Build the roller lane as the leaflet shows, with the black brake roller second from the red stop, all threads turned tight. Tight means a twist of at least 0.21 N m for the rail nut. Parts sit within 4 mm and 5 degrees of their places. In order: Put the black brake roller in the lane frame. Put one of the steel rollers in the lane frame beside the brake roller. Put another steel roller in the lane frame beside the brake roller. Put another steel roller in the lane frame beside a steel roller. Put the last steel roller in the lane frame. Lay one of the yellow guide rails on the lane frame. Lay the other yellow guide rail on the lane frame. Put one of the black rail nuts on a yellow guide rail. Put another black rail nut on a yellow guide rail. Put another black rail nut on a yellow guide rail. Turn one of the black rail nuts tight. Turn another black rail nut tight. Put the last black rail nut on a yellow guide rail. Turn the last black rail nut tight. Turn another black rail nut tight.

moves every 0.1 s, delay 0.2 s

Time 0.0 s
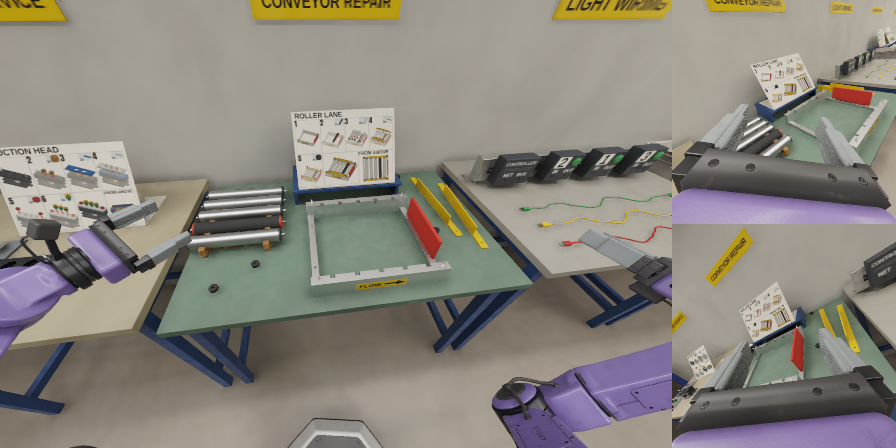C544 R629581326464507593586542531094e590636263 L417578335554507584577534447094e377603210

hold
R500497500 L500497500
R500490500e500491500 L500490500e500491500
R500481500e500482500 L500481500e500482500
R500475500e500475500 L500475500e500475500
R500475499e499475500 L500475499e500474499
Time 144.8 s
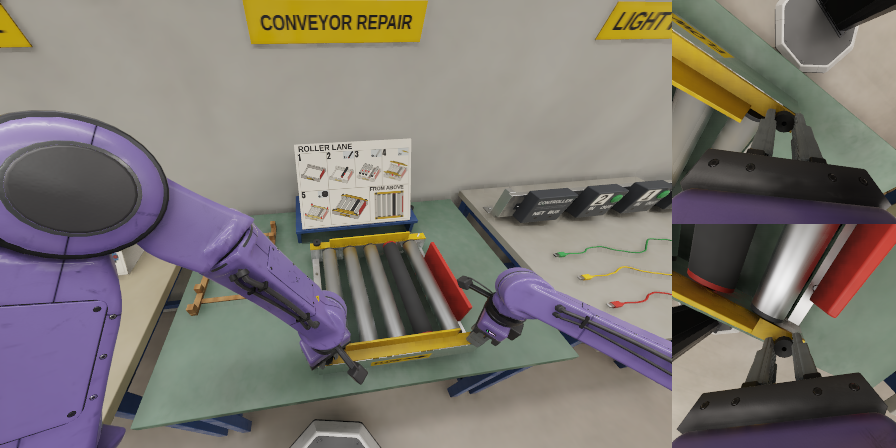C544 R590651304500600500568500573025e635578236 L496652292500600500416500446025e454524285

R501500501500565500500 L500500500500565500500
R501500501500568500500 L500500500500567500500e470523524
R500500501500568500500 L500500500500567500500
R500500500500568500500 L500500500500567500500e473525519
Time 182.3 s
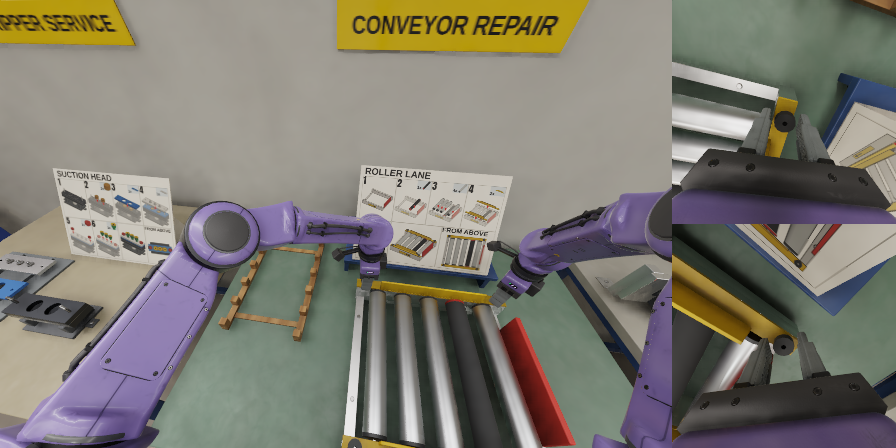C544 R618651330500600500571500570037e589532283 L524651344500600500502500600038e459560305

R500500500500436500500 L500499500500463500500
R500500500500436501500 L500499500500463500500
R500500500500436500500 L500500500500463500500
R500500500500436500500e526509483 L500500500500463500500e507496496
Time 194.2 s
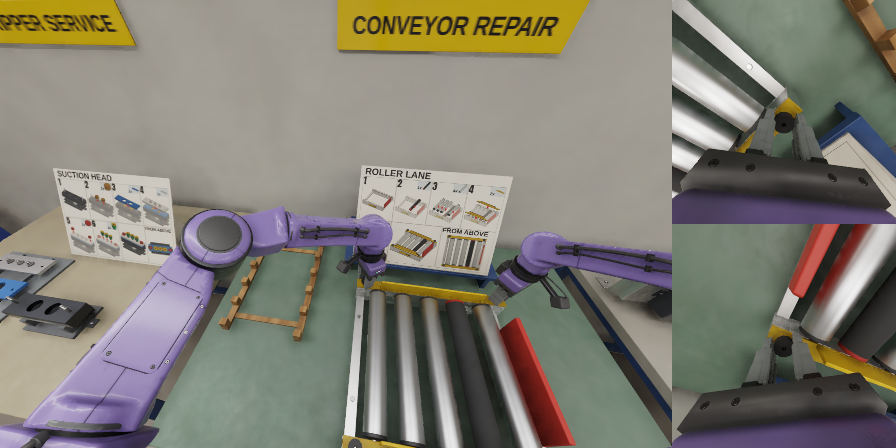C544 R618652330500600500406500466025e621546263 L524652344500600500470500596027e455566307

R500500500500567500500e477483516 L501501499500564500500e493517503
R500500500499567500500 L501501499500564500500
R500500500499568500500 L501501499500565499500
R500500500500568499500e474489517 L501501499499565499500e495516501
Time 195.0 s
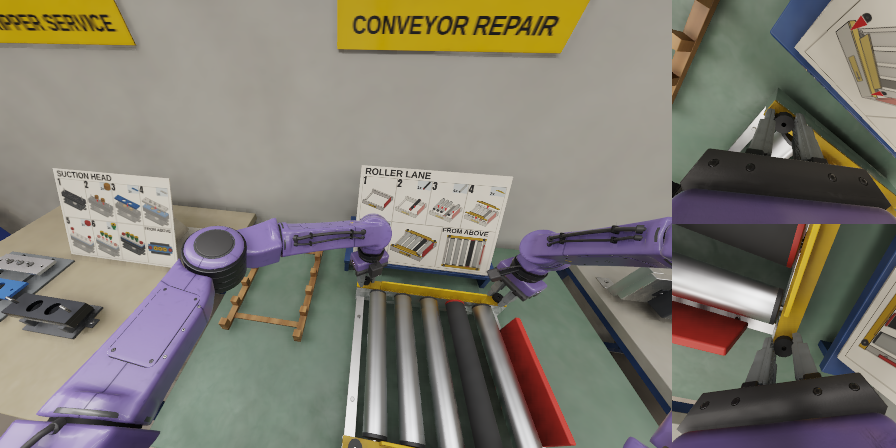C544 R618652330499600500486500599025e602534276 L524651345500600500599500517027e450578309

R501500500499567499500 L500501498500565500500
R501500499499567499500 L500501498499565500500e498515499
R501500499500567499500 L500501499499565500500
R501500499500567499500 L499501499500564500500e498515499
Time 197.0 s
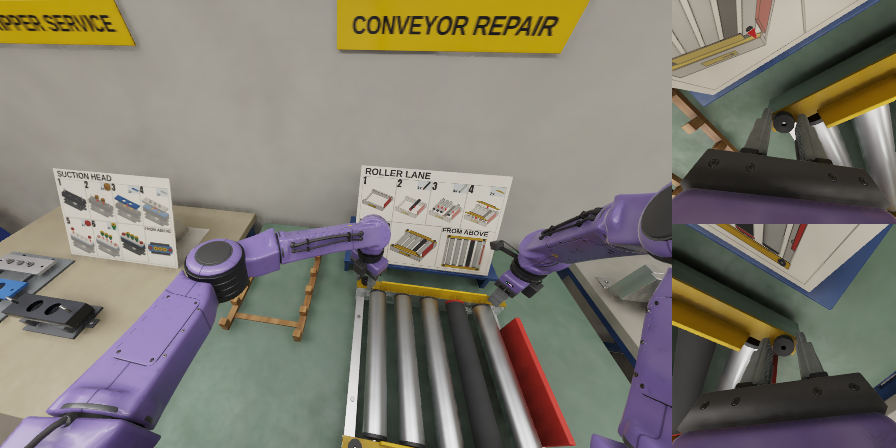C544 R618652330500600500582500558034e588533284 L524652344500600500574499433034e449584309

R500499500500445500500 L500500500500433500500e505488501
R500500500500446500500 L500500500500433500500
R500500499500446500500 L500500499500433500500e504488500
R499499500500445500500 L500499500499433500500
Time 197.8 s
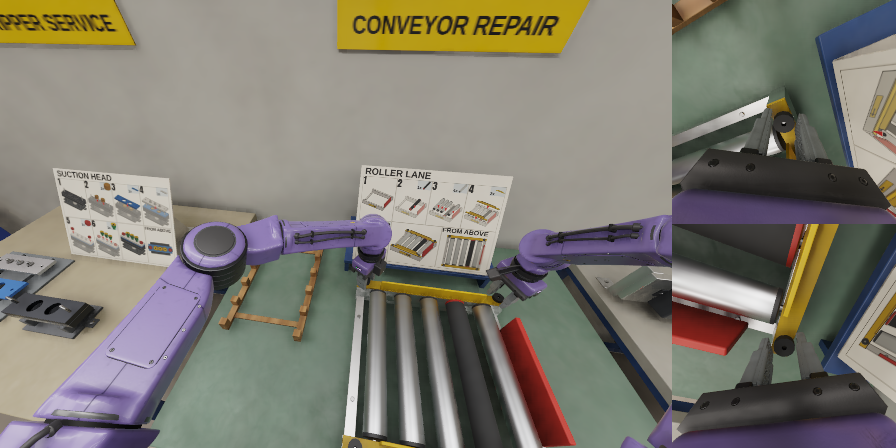C544 R618652330500600500459500591034e603535275 L524652345500600500559500581034e451574308

R500500500500445500500 L499499500499433500500
R500500500500445500500e522514485 L499499501499434500500e509485496
R500499500500445500500 L500499500500434500500
R500500500500446500500 L500500500500433500500e510486496
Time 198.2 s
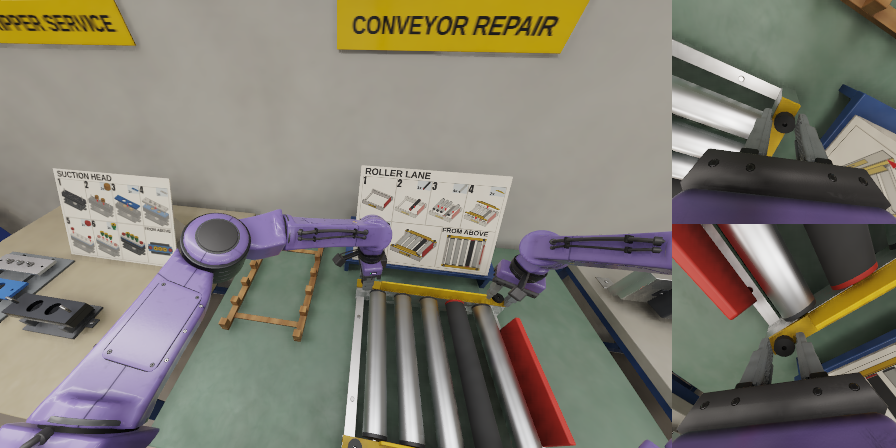C544 R618652330500600500407500537034e612539269 L524652344500600500470500596034e455567307

R500499500500446500500 L500500499500433500500
R500500499500445500500e518517487 L500500500499433500500e510487495
R499500500500445500500 L500499500499433500500
R499500500500445500500 L500499500500433500500e512486493
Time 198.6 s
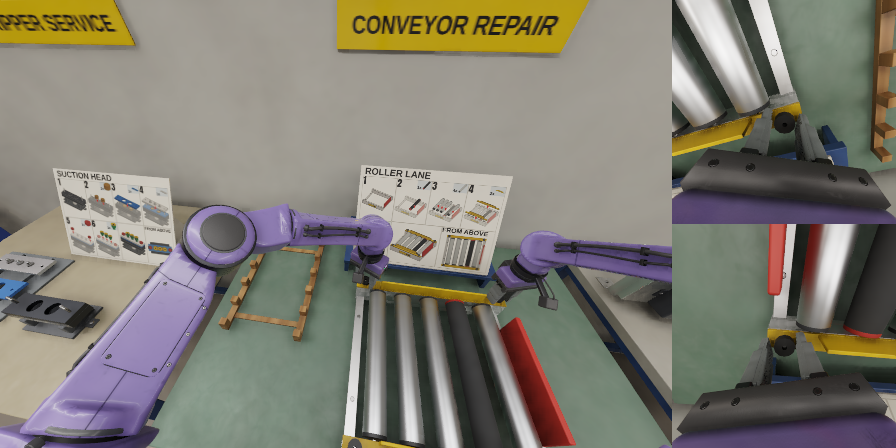C544 R618651330500600500402500479034e618543265 L524652344500600500414500552034e457563306

R500500500500445500500 L500500500500434500500
R500500499500445500500e513518489 L499500500500434500500
R500500499500446500500 L500500500500434500500
R500500500500452500500 L500500500500441500500e512492493
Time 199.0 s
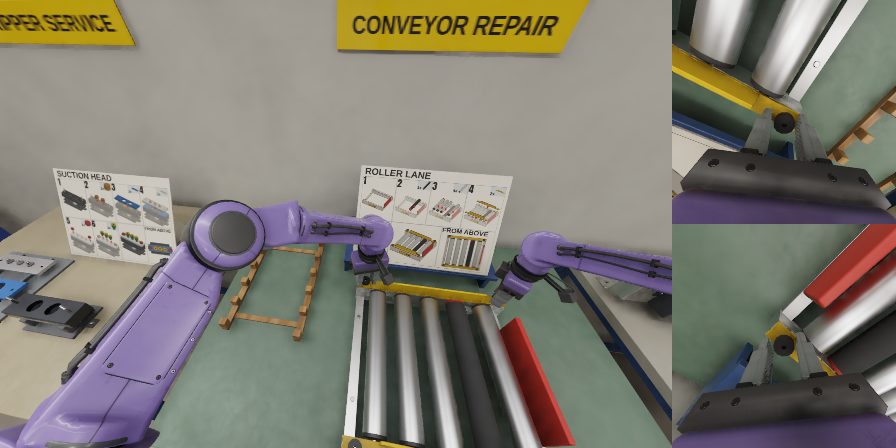C544 R618651330500600500438500421034e623549261 L524652344500600500404500472034e462558303

R500500500500460500500 L500500500500451500500e505497497
R500499500500472500500 L499499500500465500500
R499499500500482500500 L499499500500478500500
R499500500500491500500 L500500500500489500500
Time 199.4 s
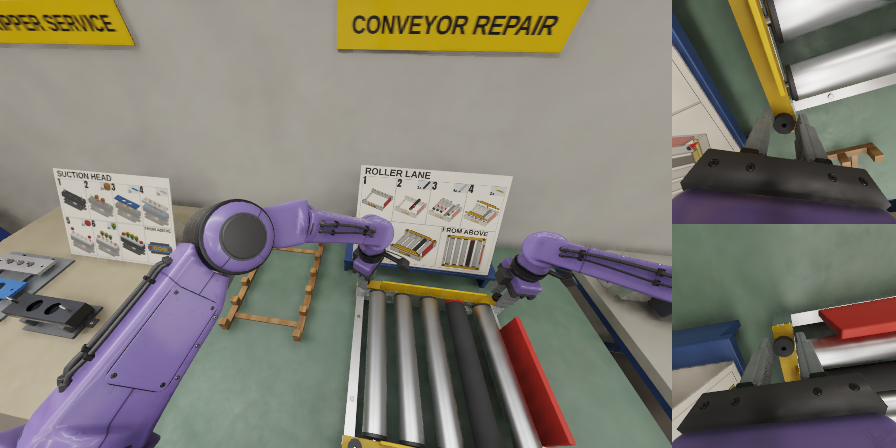C544 R618651330500600500491500400034e626554258 L524652344500600500445500416034e466554301

R500500500
L500500500
R500500500500500500479 L500500500500500500479
hold
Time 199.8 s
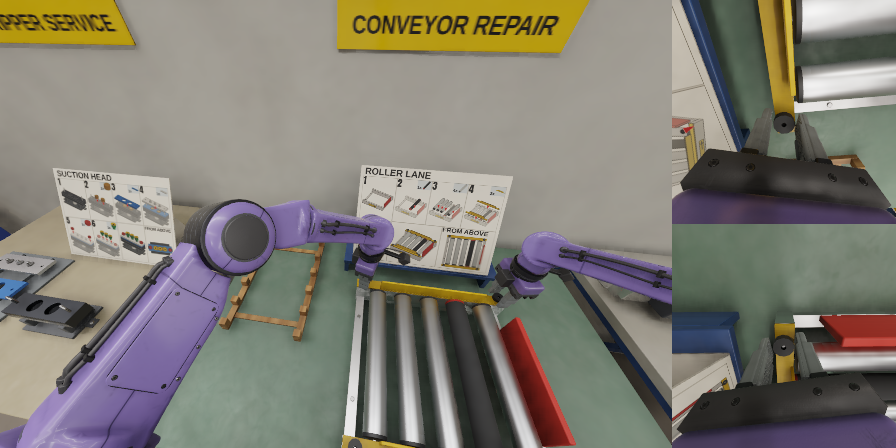C544 R618651330500600500503500400034e627555258 L524652345500600500458500409034e467554300

hold
hold
R499500500500501500500 L500500500500501500500
R499500500500517500500 L500500500500519500500e492504504
R499500500500538500500e496492504 L500500500500541500500
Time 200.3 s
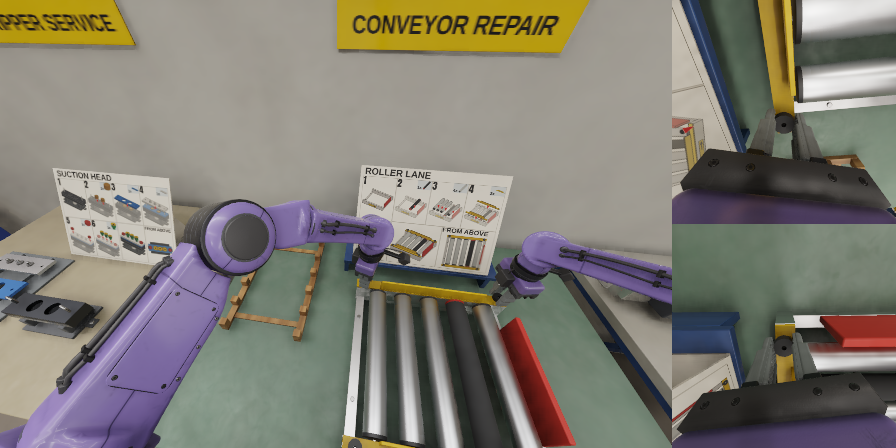C544 R618651330500600500503500400025e627555257 L524652344500600500458500409026e467554300

R499500500500554500500 L500500500500559499500
R499500500500560500500 L500500500499566499500
R500500500500562500500e487482510 L500500500499567500500e484515509
R500500500500562499500 L500500500500567500500
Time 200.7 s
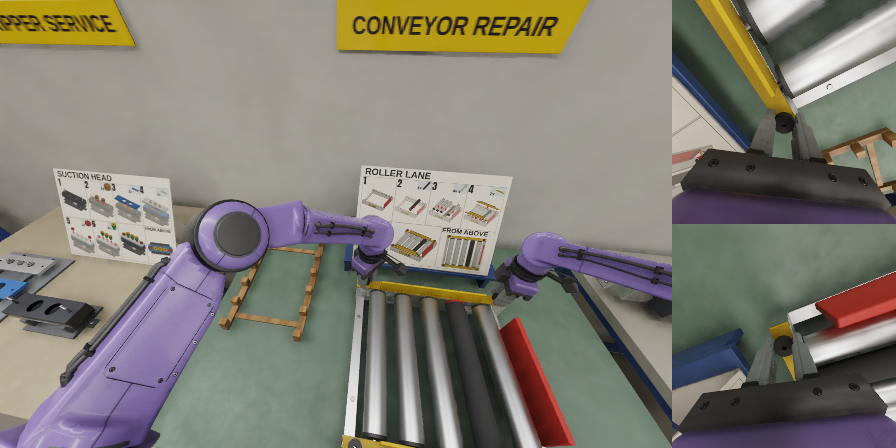C544 R618652330499600500458500409025e626553259 L524652344500600500419500441026e463557303

R500500500500562499500 L500500500500568499500
R500500500500561500500e483482513 L500500500500568499500e487516507
R500500500500561500500 L500500500500567500500
R500500500499561500500e481484514 L500500500500567500500e489518506
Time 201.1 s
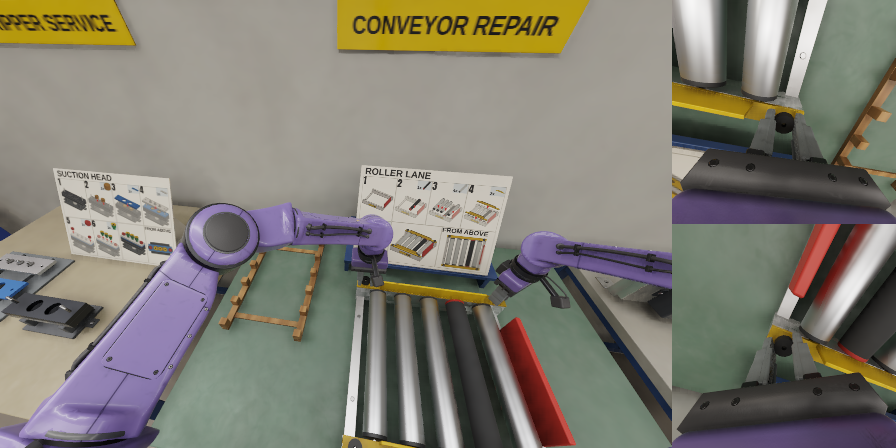C544 R618651330500600500407500465025e621546263 L524652344500600500402500521026e459561305

R500500500499562500500 L501500500500567500500
R500500500499562500500 L501500500500567500500
R500500500499562499500e477487516 L501500500500567499500e492517503
R500500500499561499500 L501500500500568499500
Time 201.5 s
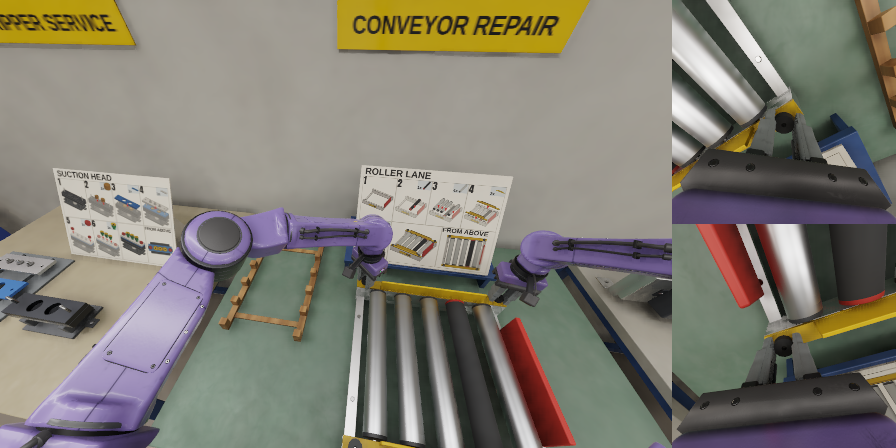C544 R618651330499600500408499539025e614540268 L524652344500600500450500587026e455567307

R501500500499561499500 L501500500500568500500e492517502
R501500500500561499500 L501500499500567500500
R501500500499561499500 L501500499500567500500e494516502
R501500500499561499500 L501500499500567500500
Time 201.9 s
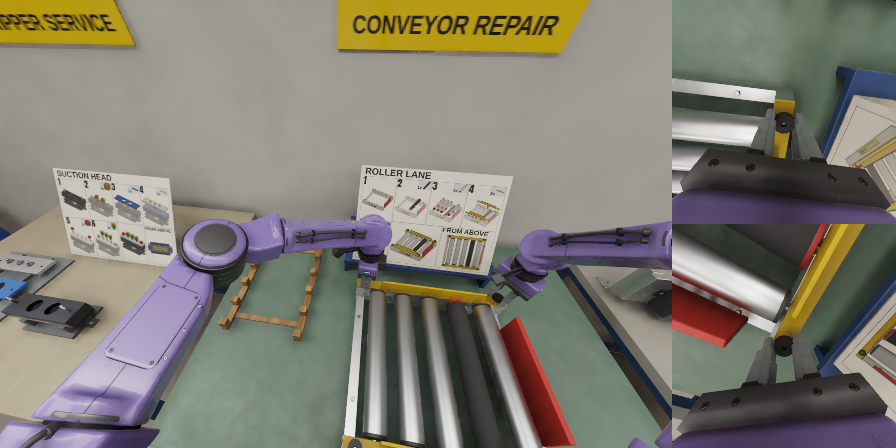C544 R618651330499600500461500592025e606536273 L524652344500600500531500595026e452572308

R501500500499561499500 L501500499500568500500e494517500
R501500500499561499500 L500500499500568500500
R501500500499561499500 L500500499499567500500
R501500499500561500500e478500512 L500500499499567500500e497514500
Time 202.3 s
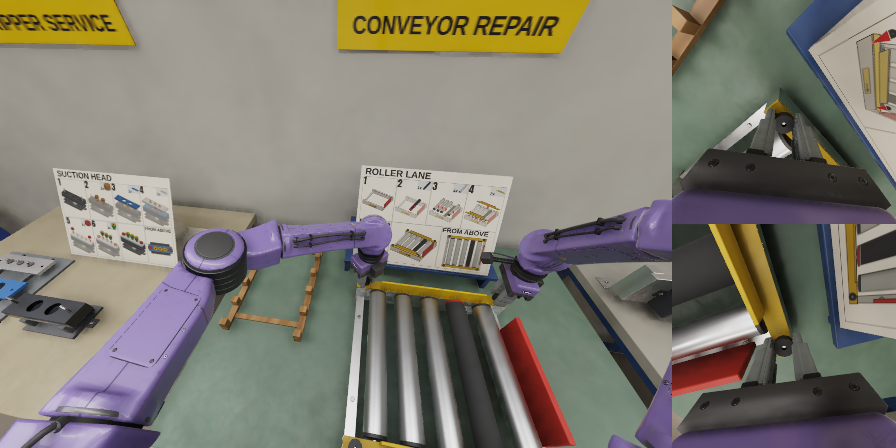C544 R618652330499600500536500593025e597533279 L524652344500600500591500541026e450578309

R501500499500562500500 L500500499500567500500
R501500499500562499500 L500500499500568499500e496516499
R501500499499561499500 L500500499500568499500
R501500499499560499500 L500500499500566500500e498514498
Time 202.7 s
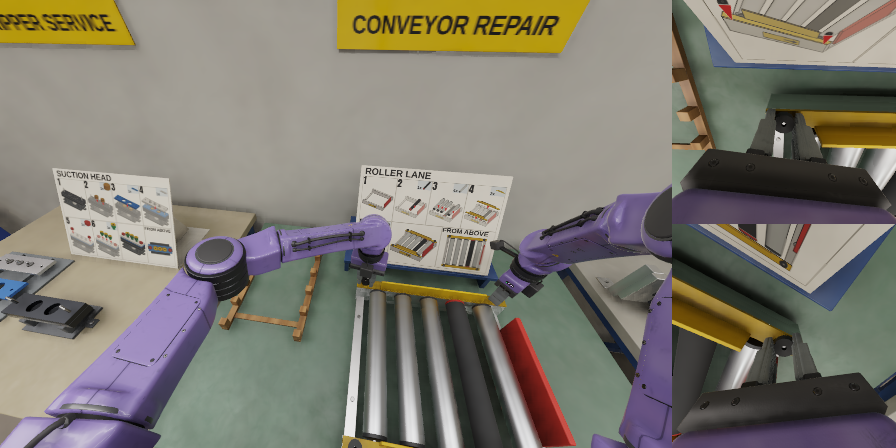C544 R618652330499600500591501542025e589533283 L524652344500600500591500459026e449583308

R500500499499544500500 L500500500500548500500
L500500500500526500500
R500500499499507500500
hold
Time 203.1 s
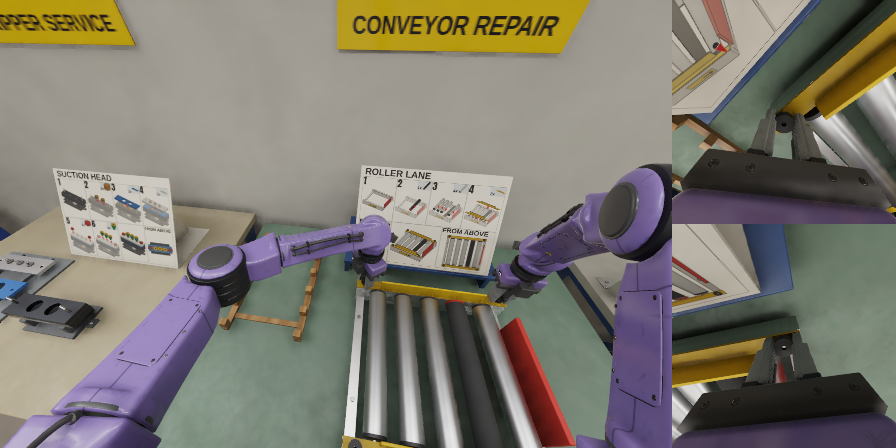C544 R618652330499600500598501479025e581534288 L524652344500600500543500410025e449588308

hold
R500500499500500499510 L500500500500500500510
R500500499500500499509 L500500500500500500509
hold
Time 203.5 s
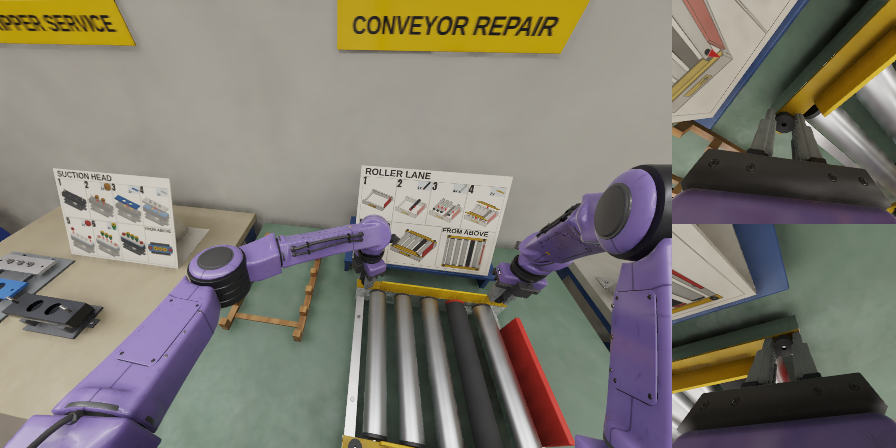C544 R618652330499600500597501476026e580535288 L524652344500600500539500408033e449588308

R500499500
R500499500499498500500 L500500499500499500500
R500500500499482500500 L500500499500484500500
R500500500500461500500 L500500500500466500500
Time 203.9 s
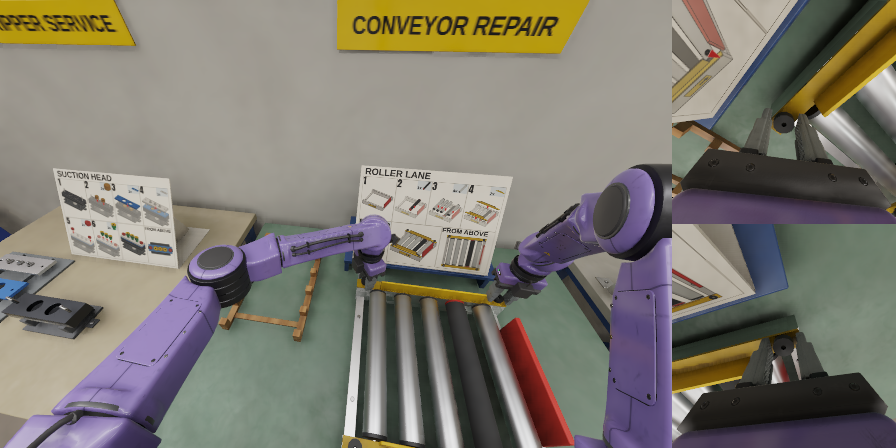C544 R618652330500600500597500476034e580534288 L524652344500600500539500408034e449588308

R500500500500444501500 L500500500500452500500e500492501
R500499500500438501500 L500499500500447500500
R500500500500436500500 L500499499500445500500e501493501
R500500500500436500500 L500499500500445500500
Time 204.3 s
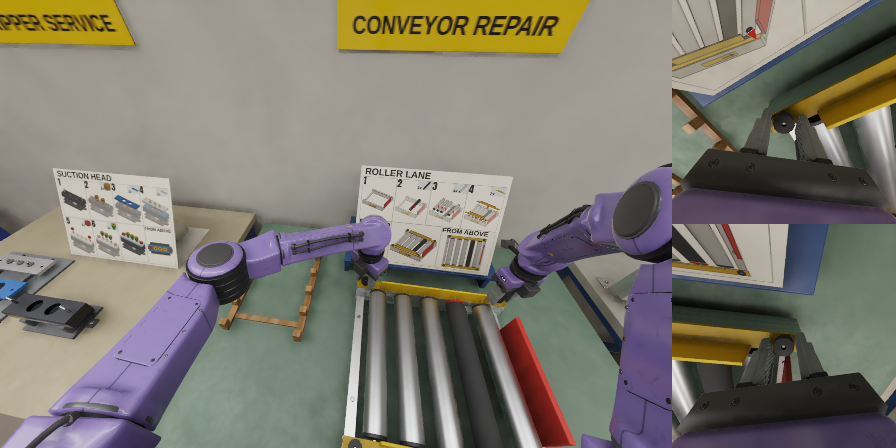C544 R618652330500600499597500524034e584534286 L524652344500600500573500432034e449586308

R500500500500436500500 L499500500500445500500
R500500500500436501500 L500500500500445500500e503490501
R500499500500436501500 L500499500500445500500
R500499500500436501500 L500500499500445500500
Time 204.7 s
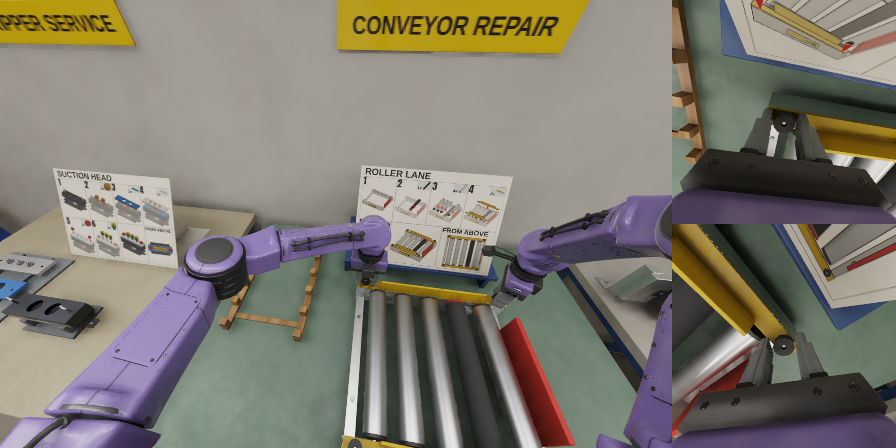C544 R618652330500600499550500586034e591533282 L524652344500600500600500493034e449582309

R500499500500436500500e527504484 L500499500500445500500e503489500
R499500500501436500500 L500499500499445500500
R499500500501436500500 L500499500499445500500
R500500500500436500500 L500500500500445500500e503488499
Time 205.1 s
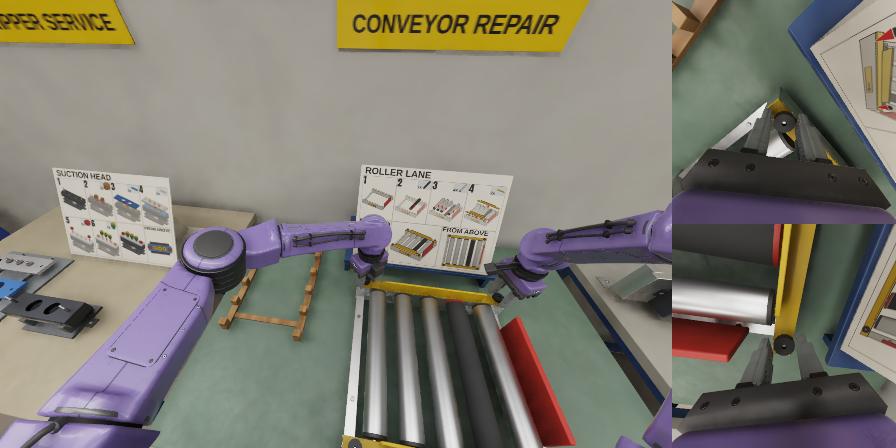C544 R618651330500600500473500596034e600534277 L524652344500600500581500558034e450578309

R500500500500436500500 L500500500500445500500
R500500500500436500500e525515484 L500500500500445500500
R500500500500436500500 L500500500500445500500
R500500500500436500500 L499499500500445500500e506489499
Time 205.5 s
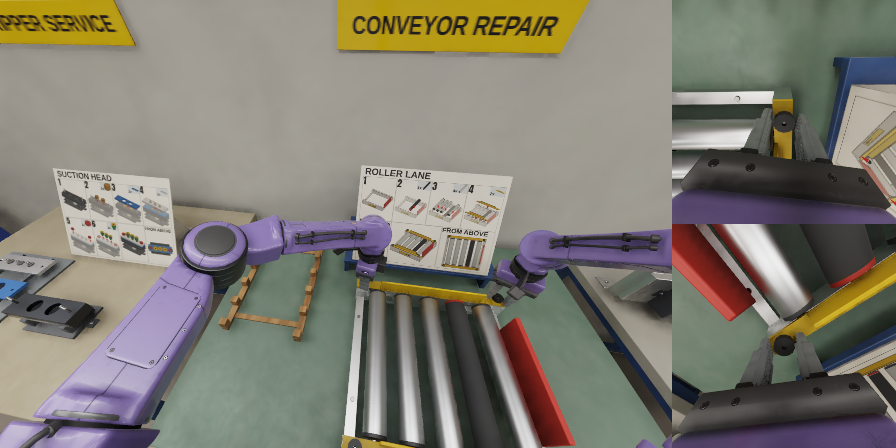C544 R618652330500600500412500547034e609537271 L524652344500600500526500597034e451574308

R500500500500437500500 L499499500499445500500
R500500499500437500500e521520485 L499499499499445500500
R500500500500436500500 L500499500500445500500
R500500500500436500500 L500500500500445500500e507489497
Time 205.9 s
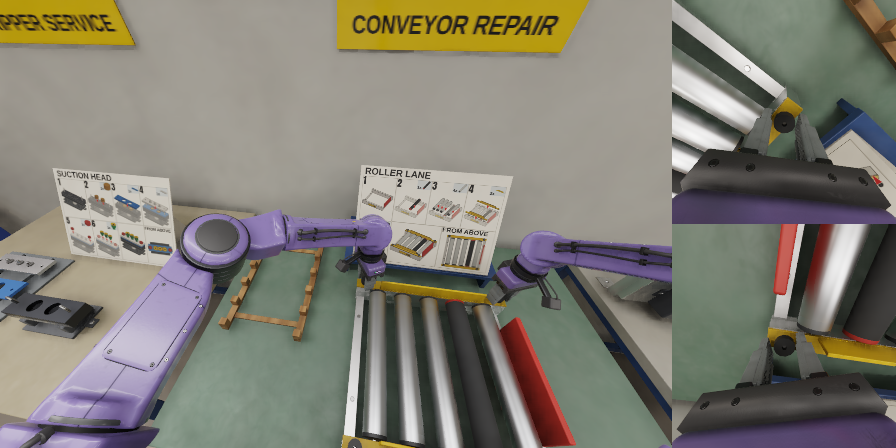C544 R618651330500600500405500470034e617543265 L524652344500600500459500591034e453569308

R500500500500436500500 L500500500500445500500
R499500500500436500500 L500500500500445500500
R499500500500436500500e513519489 L500499500500445500500e509488495
R500500500500437500500 L500499500500446500500
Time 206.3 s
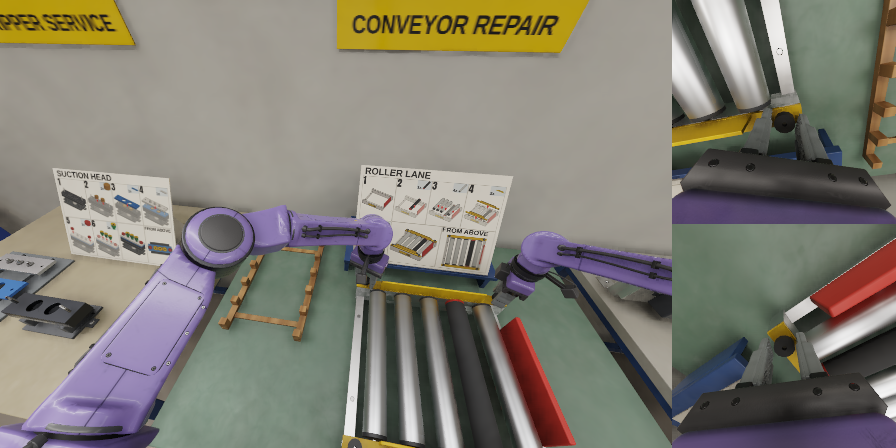C544 R618651330500600500455500411034e624550260 L524652344500600500410500544034e456564307

R500500500500444500500 L500499500499452500500
R500500500500453500500 L499500500499460500500
R499500500501467500500 L500500500500472500500
R500500500501478500500 L499500500500482500500e501498499
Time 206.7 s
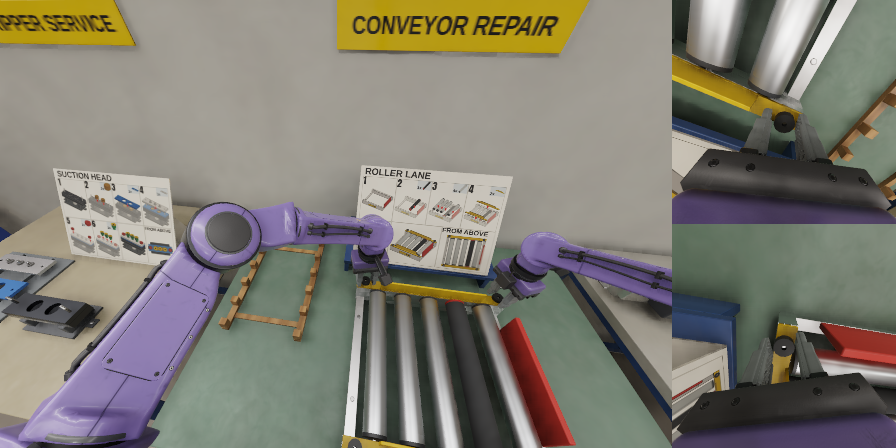C544 R618652330500600499528499404034e627557257 L524652344500600500402500482034e459560305

R500499500500489500500 L500500499500491500500
L500499499500496500500
hold
R500500500500500500479 L500500500500500500479
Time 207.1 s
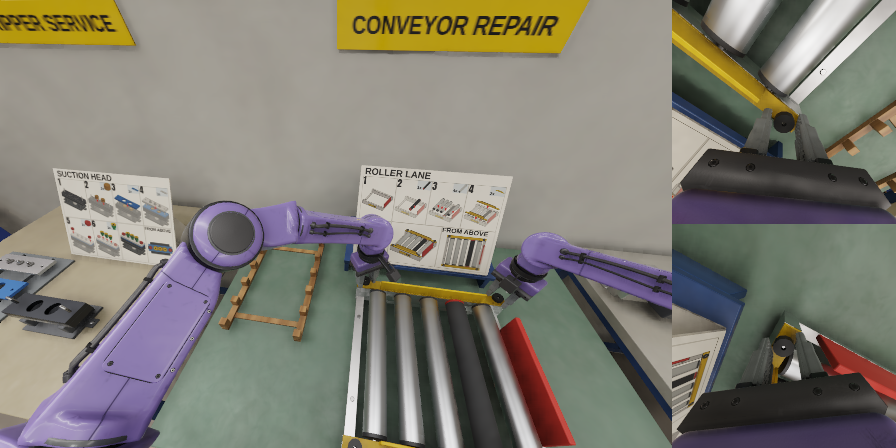C544 R618652330500600500552500414034e628558256 L524652344500600500408500461034e461559304

hold
hold
hold
R500500500500502500500 L500500500500502500500
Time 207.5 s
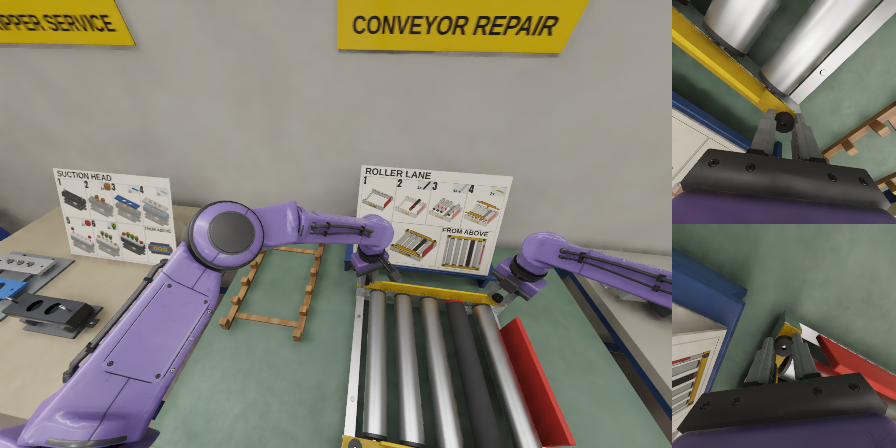C544 R618652330500600500552499415025e628558256 L524652344500600500408500460025e461559304

R500500500500519500500 L500500500500517500500
R500500500500541500500e497493502 L500500500500538499500
R500500500500558500500 L500500500500554499500
R500500500500565500500 L500500500500560499500e487513506
R500500500500567500500 L500500500500561499500
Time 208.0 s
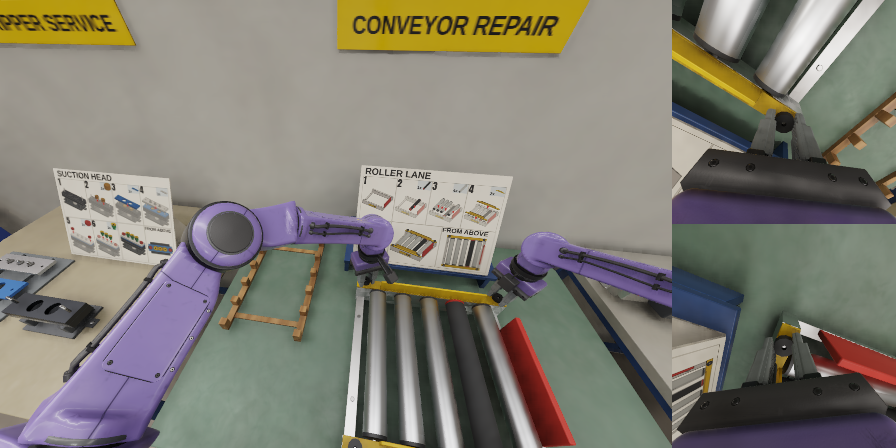C544 R618652330500600499533499406025e628557257 L524652344500600500402500479025e460560305

R500500500500568500500e489482510 L500500500500562499500e489516506
R500500500500568500500 L501500500500562500500
R500500500500568500500 L501500500500562500500e489517504
R500500500500567499500 L501500500500562500500
